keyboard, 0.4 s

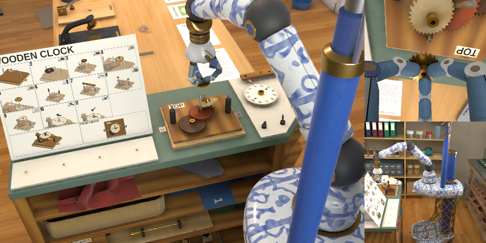R 24 784 1098, 1 100 0, -99 1 12, 10, tips 0 -16 132, 10 6 133, -10 6 132. Base. Camera 1788, -3 65 76, 100 5 0

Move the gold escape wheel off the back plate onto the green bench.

> a8 f9 w36 x10
